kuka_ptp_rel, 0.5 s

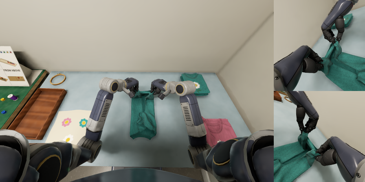R joints 47 18 -54 108 35 -74 -15, 477 -106 133, 8 18 -98, 83 53 17, 0, tips 15 38 124, 23 50 126, 3 51 126, -13 47 121, -28 49 109. L joints 0 17 -19 103 23 -75 -12, 482 9 136, 7 -18 -98, -79 59 -16, 0, tips 15 -41 125, 21 -53 126, 3 -52 126, -12 -47 122, -28 -49 109. Torso joints 629. Base. Head 0 55. Camera 105 0 680, 57 0 -82, 0 -100 0

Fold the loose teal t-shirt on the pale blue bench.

R: PTP_REL {A1 -15.31, A2 -3.97, A3 18.96, A4 0.08, A5 -3.01, A6 -3.34, A7 -4.82}
L: PTP_REL {A1 -0.01, A2 0.08, A3 0.00, A4 0.07, A5 0.00, A6 -0.12, A7 0.08}
L: GRIP(0.3)
